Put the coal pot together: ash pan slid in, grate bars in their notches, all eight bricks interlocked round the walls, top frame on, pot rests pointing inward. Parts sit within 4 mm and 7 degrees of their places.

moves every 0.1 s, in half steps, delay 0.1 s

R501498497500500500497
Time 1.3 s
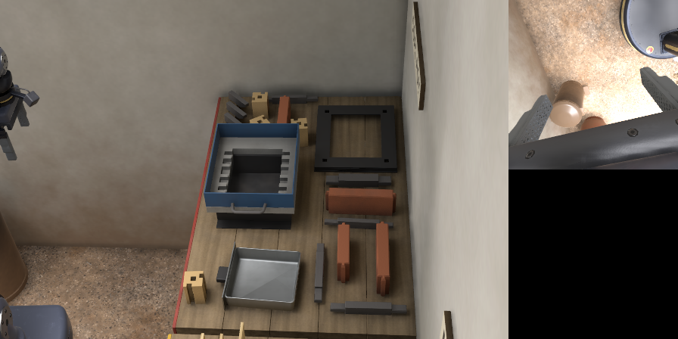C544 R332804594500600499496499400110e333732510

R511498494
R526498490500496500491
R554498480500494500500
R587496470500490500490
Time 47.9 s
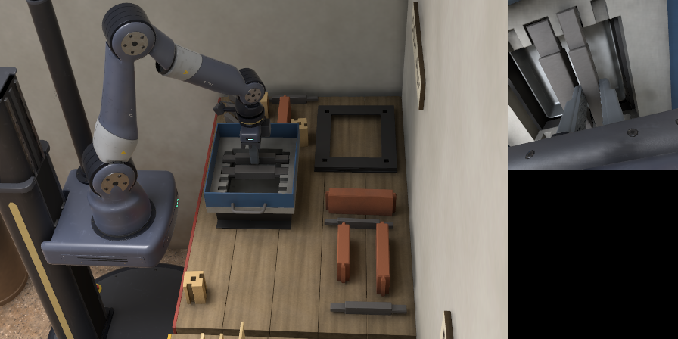C544 R471845611500600499511501599018e413728589

R499508498
R499506498
R499506498
R499508498
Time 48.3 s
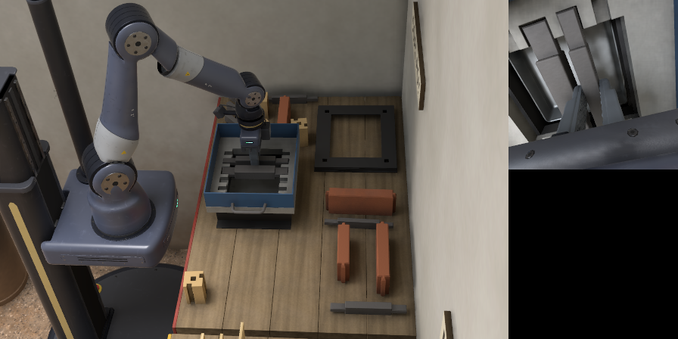C544 R471848611500600499511501599018e415728590

R499506498
R499496498
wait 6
R498496501
R498500501500500500510
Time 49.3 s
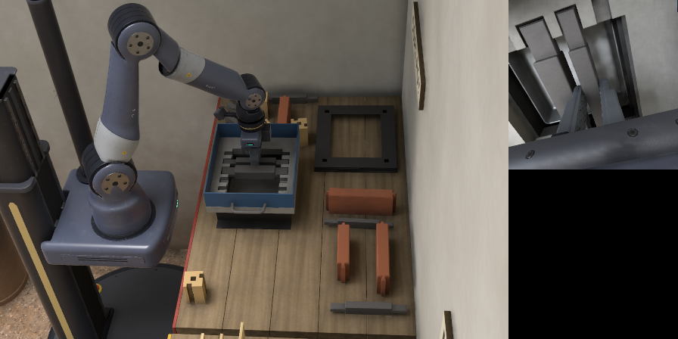C544 R471849610500600499511501599018e416729590

R500500500500500500504
R499496498
R499482498
R499466498500500500503
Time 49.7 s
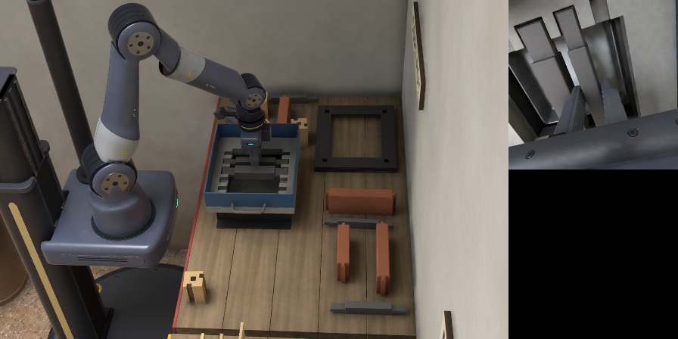C544 R471849611500600499511501599022e416729590

R501446491500506500500
R506432481500516500507
R519446459500534500500
R530470438500552500505
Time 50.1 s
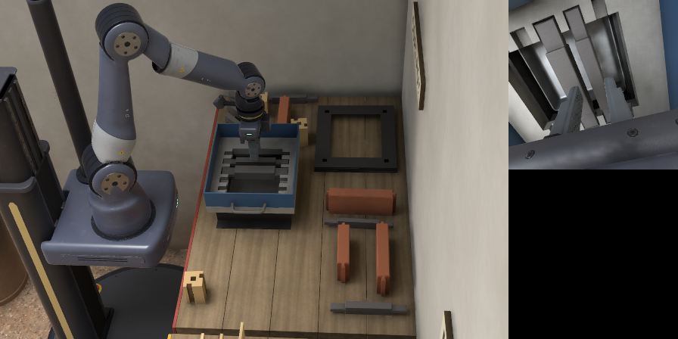C544 R471838609500600499516501599031e409726587

R537484427500564500500
R536486425500566500500
R536486423500566500500
R537486422500568500500
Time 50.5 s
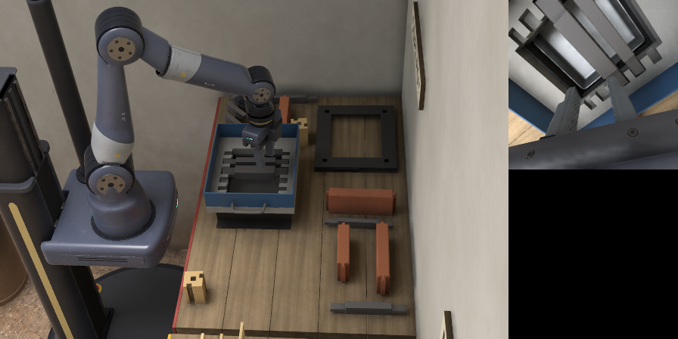C544 R479833594500600500557500582036e410726583

R538490424500566500500
R537494422500566500500
R537496422500566500500
R537500422497566499500
